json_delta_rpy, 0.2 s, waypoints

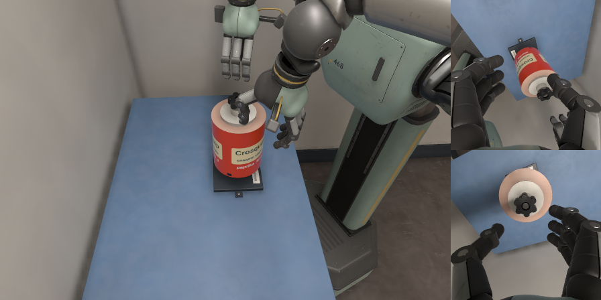R 397 -118 417, 0 0 -100, 65 76 0, 64, tips 0 -42 145, 23 40 147, 0 40 146, -23 40 147. L 450 73 396, 6 -27 -96, 66 -71 25, 63, tips 0 41 145, 23 -39 147, 0 -40 147, -23 -39 146. Base. Camera 720 438 818, -30 -60 -74, -89 46 -1

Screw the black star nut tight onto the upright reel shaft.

{"done": true}
